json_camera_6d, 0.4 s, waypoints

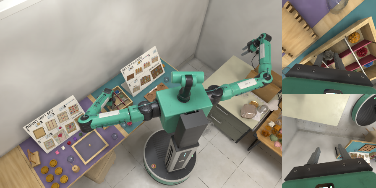R 904 -373 1813, -40 33 85, -40 78 -49, 62. L -261 103 1835, 2 54 84, 11 -84 53, 36. Base. Camera 1630, -2 -54 -84
{"right": {"position": [0.904, -0.373, 1.813], "rotation": [0.824, 0.538, 0.179, -0.400, 0.775, -0.488], "gripper": 0.062}, "left": {"position": [-0.261, 0.103, 1.835], "rotation": [-0.994, -0.081, 0.074, 0.108, -0.841, 0.531], "gripper": 0.036}, "base": [0.000, 0.000, 0.000]}

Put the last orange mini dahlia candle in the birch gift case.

{"right": {"position": [0.904, -0.373, 1.813], "rotation": [0.824, 0.538, 0.179, -0.400, 0.775, -0.489], "gripper": 0.062}, "left": {"position": [-0.261, 0.102, 1.834], "rotation": [-0.994, -0.081, 0.074, 0.108, -0.840, 0.531], "gripper": 0.051}, "base": [0.000, 0.000, 0.000]}
